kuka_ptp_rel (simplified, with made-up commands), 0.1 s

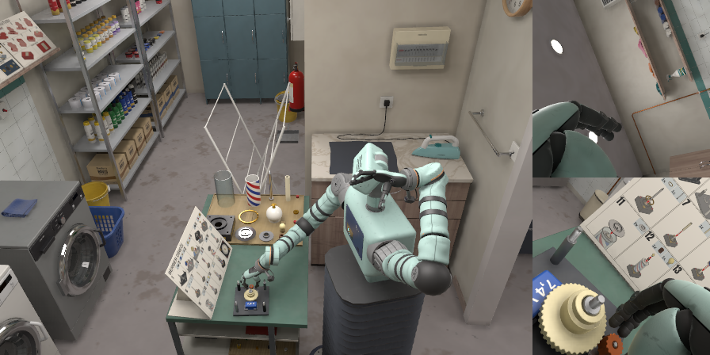R joints 29 18 -38 99 34 -108 95, 479 -109 915, 0 0 -100, 97 -25 0, 29, tips 13 19 105, 20 60 105, 6 60 105. L joints 159 91 -49 124 142 -139 56, 155 257 1630, 81 54 -21, -58 69 -44, 81, tips 13 10 103, 18 -89 104, 3 -90 105. Torso joints 361. Base. Camera 545 1124 2340, -11 -81 -57, -98 17 -6

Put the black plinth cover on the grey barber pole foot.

R: PTP_REL {A1 0.04, A2 -0.14, A3 0.34, A4 0.38, A5 0.32, A6 -0.70, A7 -0.01}
R: GRIP(28.6)
